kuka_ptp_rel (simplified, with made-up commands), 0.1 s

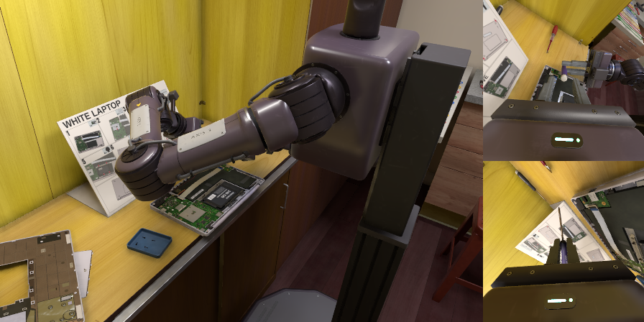R joints -36 -6 -11 122 0 -18 118, 462 -110 865, 92 16 -36, -38 60 -70, 12. L joints 59 37 -67 92 -59 16 -113, 478 -24 931, -10 -78 -61, -92 -16 36, 36. Torso joints 731. Base. Camera -141 800 1501, 42 -73 -54, -85 -52 5

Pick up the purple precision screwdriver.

R: PTP_REL {A1 0.01, A2 0.01, A3 0.04, A4 0.00, A5 -0.04, A6 -0.01, A7 0.05}
R: GRIP(7.1)
L: PTP_REL {A1 -0.31, A2 -1.10, A3 -0.46, A4 -0.48, A5 0.62, A6 -0.81, A7 0.03}
